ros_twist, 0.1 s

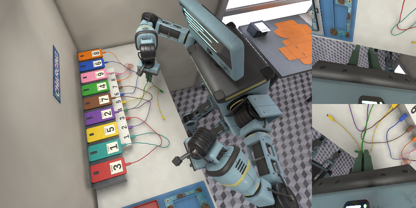R 408 -163 1037, 1 1 -100, 83 -56 0, 3. L 370 342 1092, 1 2 -100, -2 -100 -2, 23. Base. Camera 566 494 1857, -15 -51 -85, -96 29 0

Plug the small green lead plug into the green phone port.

right_twist: {linear: {x: -0.091, y: 0.071, z: -0.134}, angular: {x: 0.01, y: 0.00, z: 0.04}}
right_gripper: {position: 0.005}
left_twist: {linear: {x: 0.000, y: 0.000, z: 0.000}, angular: {x: 0.00, y: 0.00, z: 0.00}}
left_gripper: {position: 0.023}
cmd_vel: {linear: {x: 0.000, y: 0.000}, angular: {z: 0.00}}
